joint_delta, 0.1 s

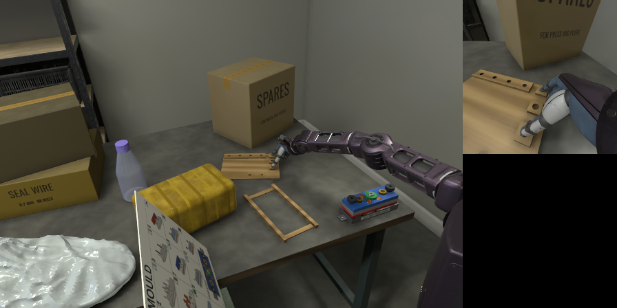R joints 88 34 -116 34 90 -27 82, 740 -371 21, 49 35 -79, 56 -83 -2, 52, tips 13 -6 105, 13 82 106, 5 37 61, -8 34 54, -18 33 49. Torso joints 479. Base. Camera 121 575 741, 57 -64 -52, -77 -63 -7

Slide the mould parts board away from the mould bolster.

R495492502487502500496498t499503501i500501500m500500500r500500500l500500500 B518514497
